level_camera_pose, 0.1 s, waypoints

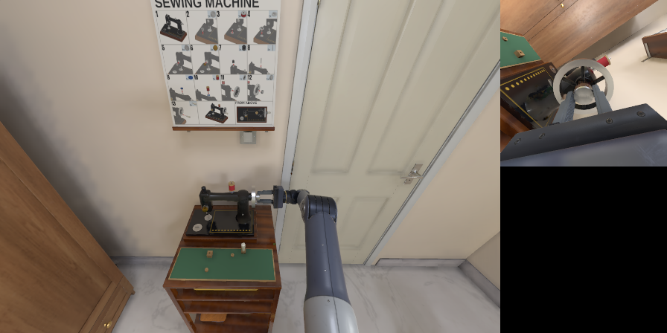R 49 595 652, -100 0 0, 0 -96 26, 36. Base. Head 0 32. Camera 810, 0 53 85, 100 0 0
R512649413400500500500404526036 B500500500 E500500

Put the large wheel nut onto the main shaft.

R512649413400500500500403525046 B500499500
